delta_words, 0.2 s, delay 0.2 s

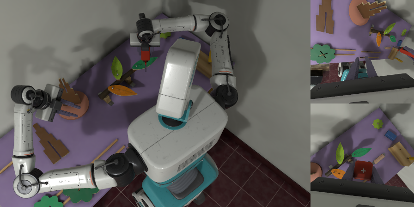R -27 1170 941, 0 96 29, 100 0 1, 42. L -306 1110 589, 45 86 22, 30 -38 87, 24. Base. Camera 1422, 1 87 49, 100 -2 0

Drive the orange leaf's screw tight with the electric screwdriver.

R left 106 down 3 near 52 tipaway 2 ccw 16 tipleft 1 close 10 L right 0 tipaway 0 B500500500
